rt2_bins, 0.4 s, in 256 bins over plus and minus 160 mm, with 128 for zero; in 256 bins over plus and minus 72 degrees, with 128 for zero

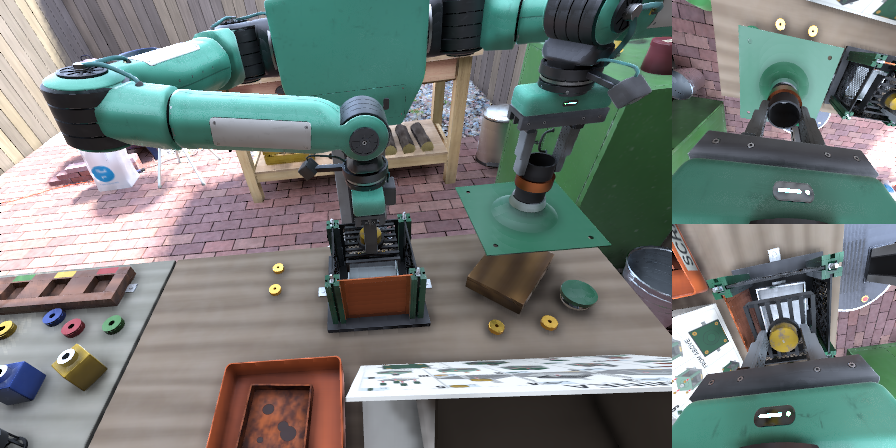R 475 5 975, 0 0 -100, -100 -1 0, 48. L 461 275 1084, 0 0 -100, 0 -100 0, 44. Base. Camera 912 -6 1392, -75 -8 -65, 0 99 -12

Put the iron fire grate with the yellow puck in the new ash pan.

0 128 129 84 128 128 128 167 128 128 128 128 128 128 177 128 128 128
